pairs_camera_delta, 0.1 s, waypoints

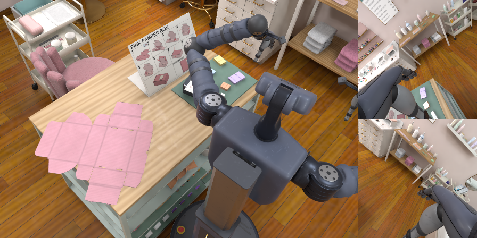R 681 -39 1298, -4 59 81, 65 -60 47, 96, tips 15 -12 123, 21 106 124, 4 106 125, -13 107 122, -28 104 102. L 359 -284 1412, -4 59 80, -65 60 -47, 96, tips 15 12 123, 21 -106 124, 4 -106 125, -13 -107 122, -28 -104 102. Base. Camera 2233, 3 -59 -81

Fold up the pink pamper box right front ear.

R: position x=-4 y=+3 z=-5 rotation rx=+0.3 ry=+0.2 rz=-0.2 | L: position x=-4 y=+3 z=-6 rotation rx=+0.3 ry=+0.2 rz=-0.2 | base forward=-91 left=+0 turn_left=+0.1
